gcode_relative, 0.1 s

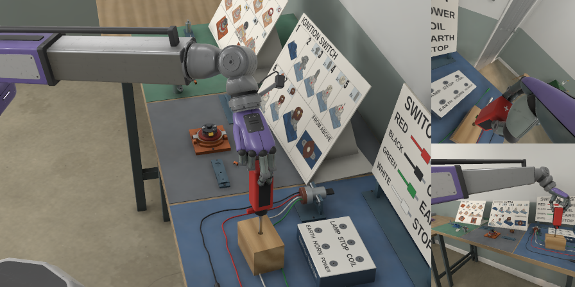R 878 -218 242, 0 1 -100, 45 -89 -1, 36, tips 14 20 122, 22 70 123, 5 71 123, -8 29 64, -17 31 56. Base. Camera 1029 -1370 1153, -17 79 -58, 98 19 -3

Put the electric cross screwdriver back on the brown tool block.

G91 G1 X0.7 Y0.3 Z-8.5 A0.0 B0.0 C0.0 S20.7
